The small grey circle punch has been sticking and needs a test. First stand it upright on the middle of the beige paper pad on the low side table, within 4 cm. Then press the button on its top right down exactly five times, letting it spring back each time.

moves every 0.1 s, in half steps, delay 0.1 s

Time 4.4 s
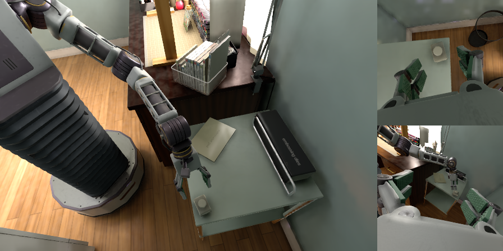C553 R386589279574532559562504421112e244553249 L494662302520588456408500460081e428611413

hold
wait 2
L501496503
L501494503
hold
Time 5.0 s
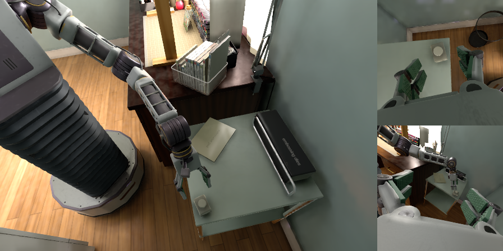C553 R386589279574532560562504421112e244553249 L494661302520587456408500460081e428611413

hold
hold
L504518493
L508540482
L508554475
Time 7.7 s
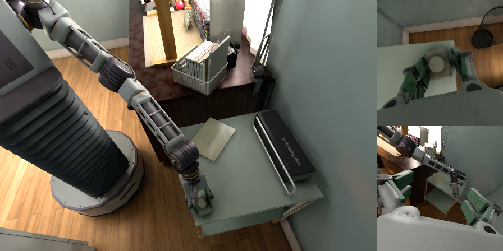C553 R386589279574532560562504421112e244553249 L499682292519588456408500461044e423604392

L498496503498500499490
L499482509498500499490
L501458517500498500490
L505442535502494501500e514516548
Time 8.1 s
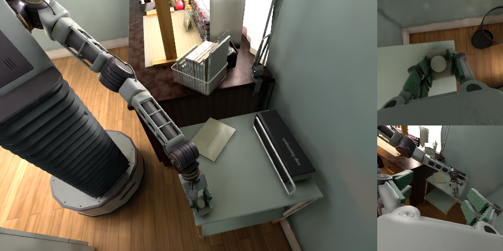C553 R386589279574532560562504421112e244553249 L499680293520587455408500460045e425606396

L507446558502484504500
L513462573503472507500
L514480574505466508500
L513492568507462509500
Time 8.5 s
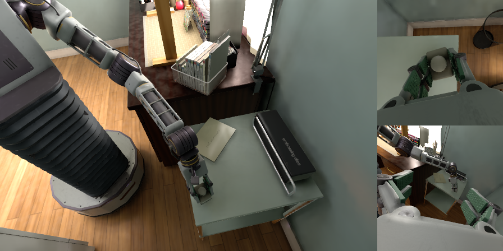C553 R386589279574532560562504421112e244553249 L500671303522588459413499451045e427610407

L512498565508460507500
L510498562507460504500
L509496559505460503500
L509496559505460503500e506498525
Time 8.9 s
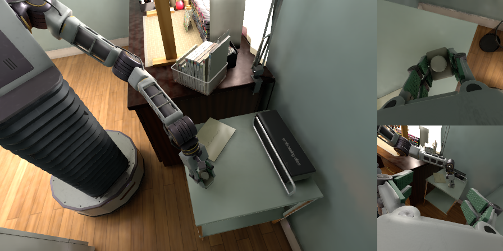C553 R386589279574532560562504421112e244553249 L503671316528591470430498429045e427612415

L511498556503460502500e512492523
L511498556504460500500e517484526
L508498553504460500500e513488522
L509494554503460499500e511490521
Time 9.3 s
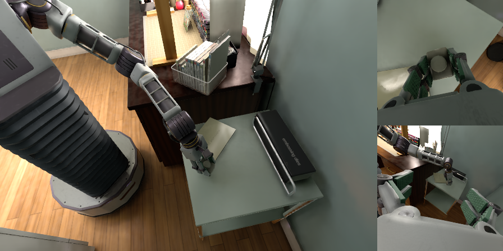C553 R386589279574532560562504421112e244553249 L505671329534592484456500410045e430610423

L508496553501460498500e511488521
L509496554502460497500e513484522
L508496556502462497500e513482522
L509498559500462496500e515482523
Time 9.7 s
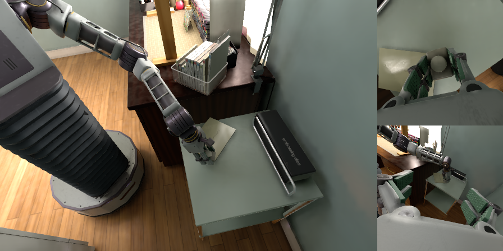C553 R386589279574532560562504421112e244553249 L507670340539592495484502401045e432608429

L511496560500460493500e513480524
L511496560501460491500e508488521
L511496564501460491500e508486521
L510500569501462491500e507486527
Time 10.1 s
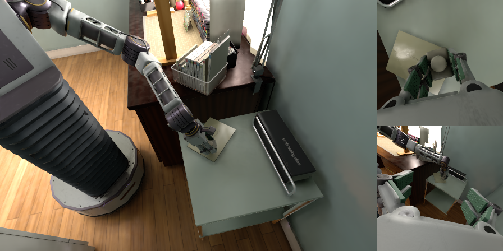C553 R386589279574532560562504421112e244553249 L510670352543590507512502401045e434605435

L513500575499464490500e504490533
L513508573500474493500
L510516562
L506516541500496500500
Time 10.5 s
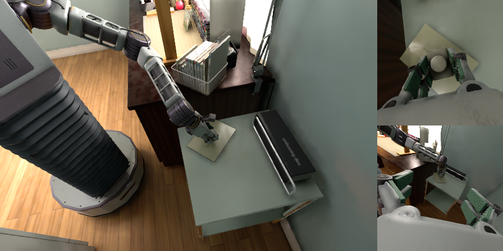C553 R386589279574532560562504421112e244553249 L512672366546587517533500406045e434603443

L503506518
L500498504
hold
hold
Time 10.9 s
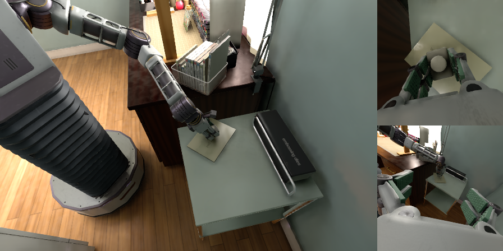C553 R386589279574532559562504421112e244553249 L513674370545588517534500406045e434603444

hold
hold
L500498500
hold
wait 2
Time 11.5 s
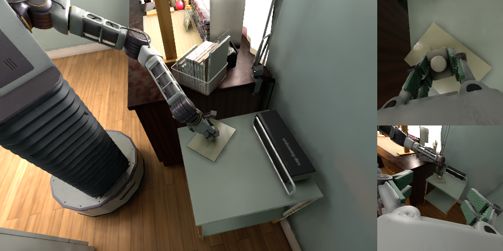C553 R386589279574532560562504421112e244553249 L513674370545588517534500406045e434604444

L499508502
L500518500
L501522498
L499518497
L498514499
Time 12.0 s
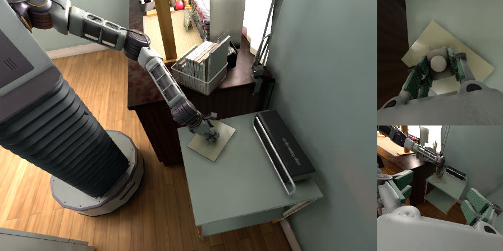C553 R386589279574532559562504421112e244553249 L514678369545588517534500406045e434605442

L500510500
hold
hold
hold
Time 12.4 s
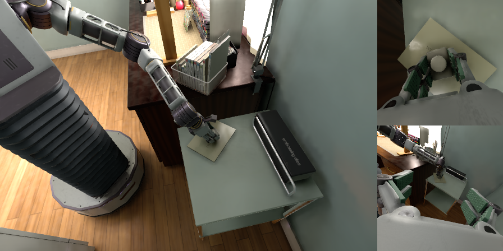C553 R386589279574532559562504421112e244553249 L514680369545588517534500406045e433605441

L499502502501500498520
hold
hold
L501496503500500500500
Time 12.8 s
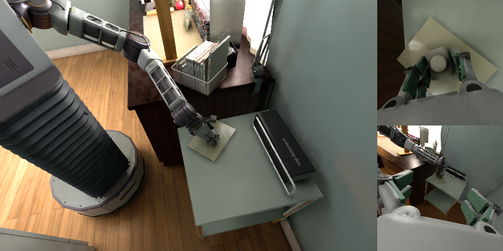C553 R386589279574532560562504421112e244553249 L514681369546587517534500406065e433606441

hold
L499496502
L499486502
L499470502
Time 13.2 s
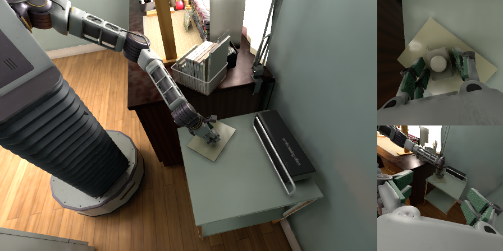C553 R386589279574532559562504421112e244553249 L514680369545587517534500406065e433605442

L503452502
L505446503
L510448506
L514454508
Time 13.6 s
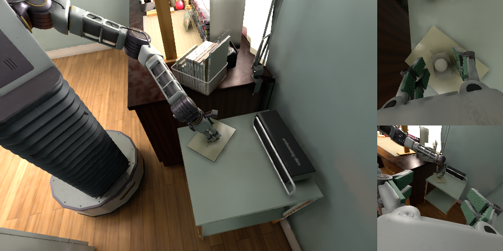C553 R386589279574532560562504421112e244553249 L515670370546587517534500406065e435602444

L514466508
hold
hold
hold
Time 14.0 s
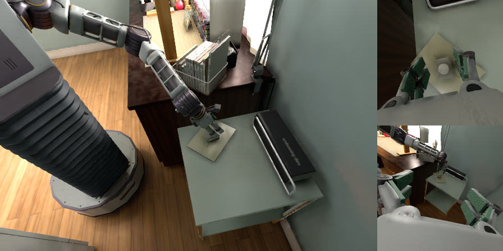C553 R386589279574532559562504421112e244553249 L517666370546587517534500406065e436601445

hold
L499496502500500500460
L499496502500500500460
L499496502500500500460
L499498502500500500460
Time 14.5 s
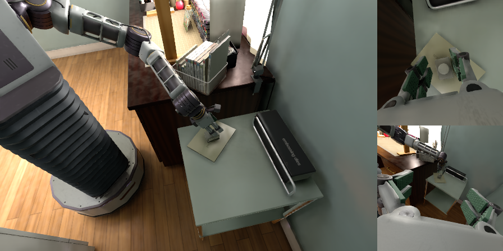C553 R386589279574532560562504421112e244553249 L517666370545587517534500406043e436601445

L499498502500500500467
hold
hold
hold
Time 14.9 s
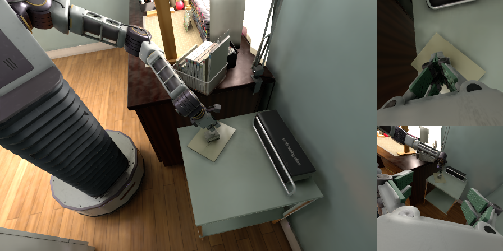C553 R386589279574532559562504421112e244553249 L517666371545587517534501406000e436601444

hold
L497506501
L497518501
L497528501
L499532502
L499530502
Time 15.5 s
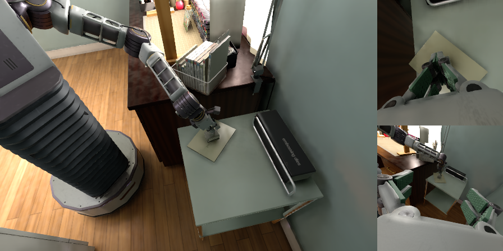C553 R386589279574532559562504421112e244553249 L517670370545587517534501406000e435602443

L499530502
L499532502
hold
hold
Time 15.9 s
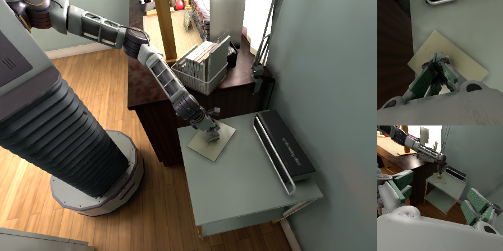C553 R385589279574531560562504421112e244554249 L517671370546587517534500406000e435602442

R503498502 L498514503
L498496503
L498482503
L499474502
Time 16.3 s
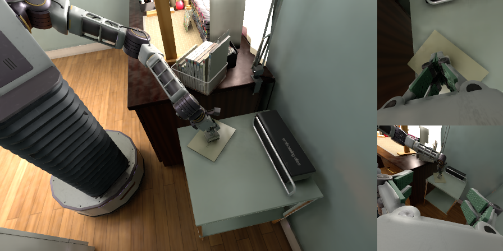C553 R386589279574532560561504421112e244554249 L517670370545588517534501406000e435602443

L499480502
L499490502
L498510503
L499528502
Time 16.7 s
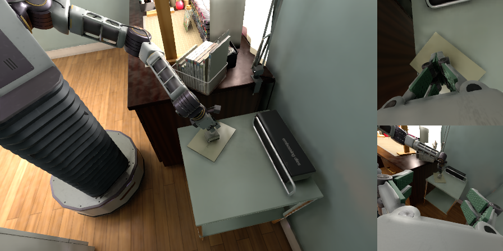C553 R386589279574532559562504421112e244553249 L517667370545587517534500406000e436601444

L499534502
L499532502
L498530503
L498528503
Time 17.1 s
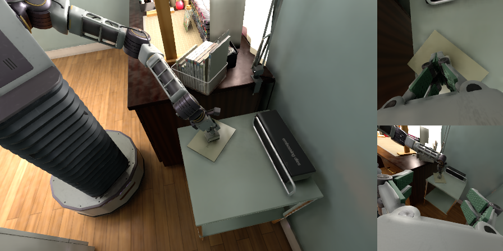C553 R385589279574531560562504421112e244553249 L517671370546587517534500406000e435602443

L498514503
L498496503
L498482503
L498474503
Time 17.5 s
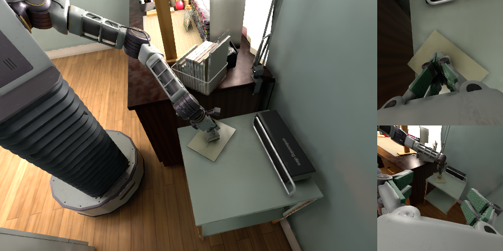C553 R386589279574532560562504421112e244554249 L517670370545587517534501406000e435602443

L498480503
L499490502
L497510501
L497528501
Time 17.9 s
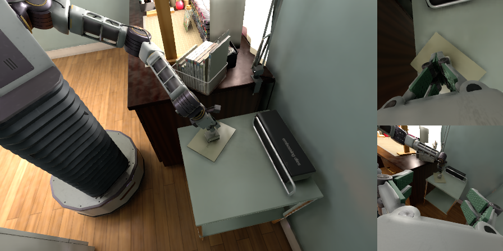C553 R386589279574532559562504421112e244553249 L517667370545587517534500406000e436601444

L499536502
L499532502
L499530502
L501528503
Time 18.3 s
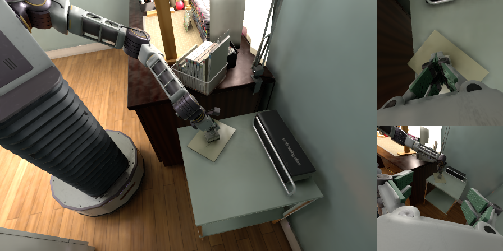C553 R385589279574531560562504421112e244553249 L516671370546587517534500406000e435602443

L501514503
L500496504
L498482503
L498474503
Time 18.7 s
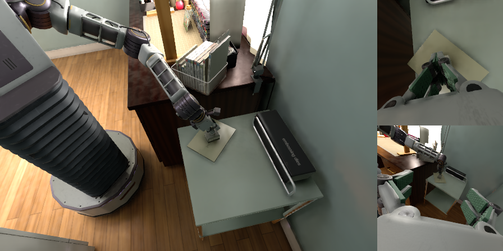C553 R386589279574532560562504421112e244554249 L517670370545588517534501406000e435602443

L499480502
L501490503
L499510502
L499528502
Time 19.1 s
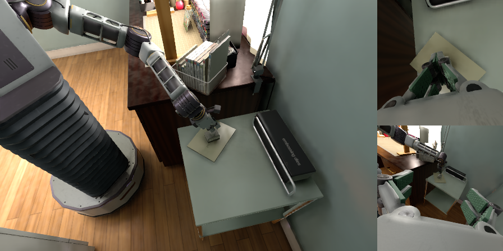C553 R386589279574532559562504421112e244553249 L517667370545587517534500406000e436601444

L497534501
L499532502
L499530502
L499528502
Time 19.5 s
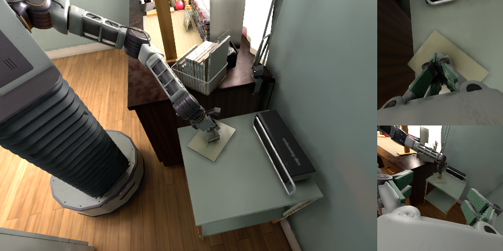C553 R385589279574531560562504421112e244553249 L517671370546587517534500406000e435602443

L498514503
L498496503
L498482503
L498474503
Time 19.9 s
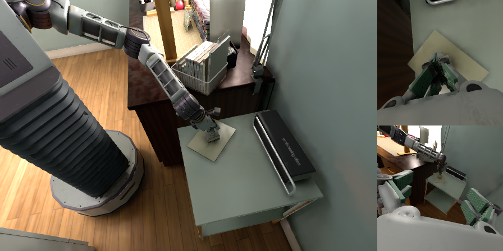C553 R386589279574532560562505421112e244554249 L517670370545588517534501406000e435602443

L499480502
L499490502
L497510501
L497528501
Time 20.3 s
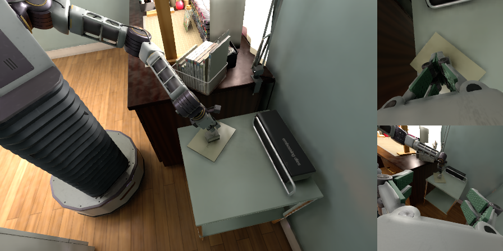C553 R386589279574532559561504421112e244553249 L517667370545587517534500406000e436601444

L499534502
L499532502
L499530502
L500528504
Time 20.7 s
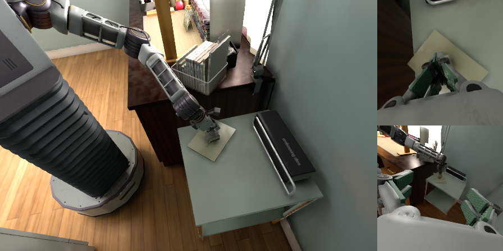C553 R385589279574531560562504421112e244553249 L517671370546587517534500406000e435602443

L500514504
L498500503
L498482503
L498466503
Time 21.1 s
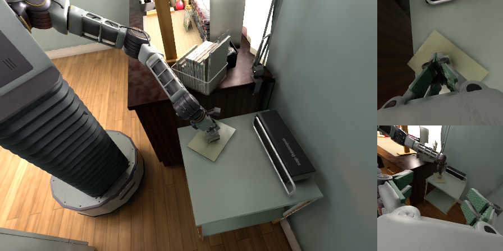C553 R386589279574532560562504421112e244554249 L517670370545588517534501406000e435602443

L499460502
L499462502
L499476502
hold
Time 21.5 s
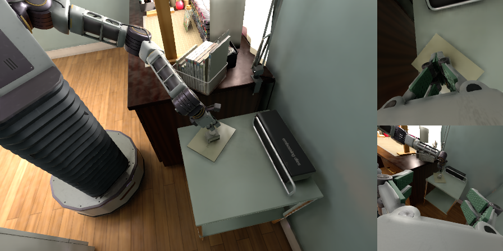C553 R386589279574532559562504421112e244553249 L516664370545587517534500406000e436600445

hold
L499496502
L497492501498500499540
L496472500498500499540
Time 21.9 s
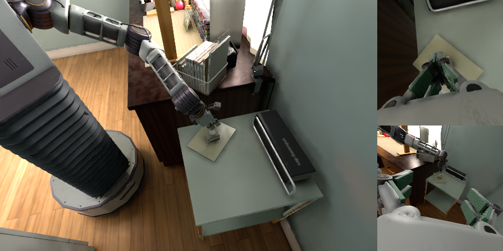C553 R386589279574532560562504421112e244553249 L517663370545587517534500406000e436600445

L491448499500500500540
L484432495500500500540
L475430492500500500540
L470434492500500500540
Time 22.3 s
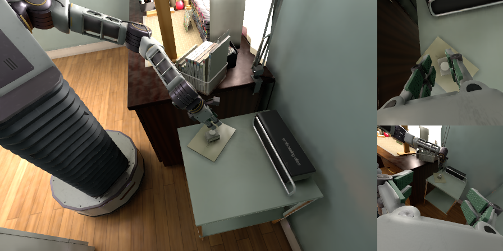C553 R386589279574532560562504421112e244553249 L514653369546587516534500406051e437597448

L470436492500500500540
L473446491500500500533
L478458494
L488476497
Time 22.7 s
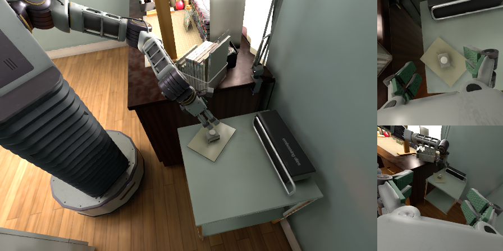C553 R386589279574532560562504421112e244553249 L508641367546587516534500406111e438594449

hold
hold
hold
hold
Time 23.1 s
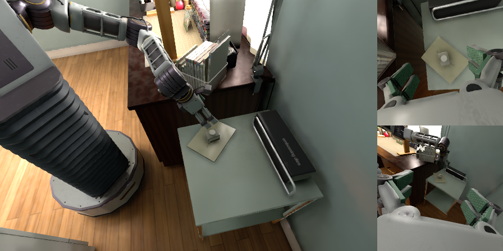C553 R386589279574532560562504421112e244553249 L508639367546587516534500406112e438594449

hold
hold
hold
hold
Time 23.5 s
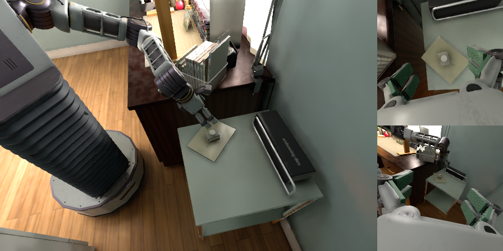C553 R386589279574532559562504421112e244553249 L508639367546587516534500406112e438594449

hold
hold
hold
hold
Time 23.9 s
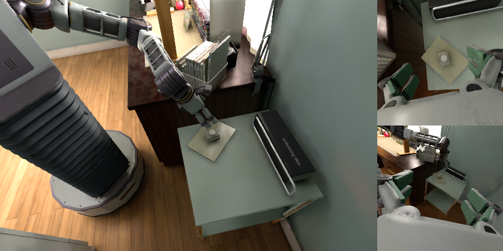C553 R386589279574532559562504421112e244553249 L508639367546587516534500406112e438594449

done
